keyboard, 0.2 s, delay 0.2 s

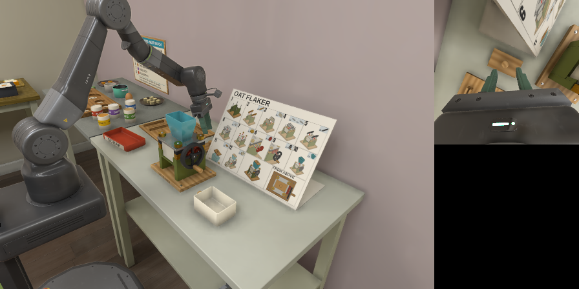R -31 480 1045, 24 97 -8, -31 0 -95, 40. Base. Camera 1431, 1 47 88, 100 -2 0

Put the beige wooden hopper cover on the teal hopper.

> d1 f4 s1
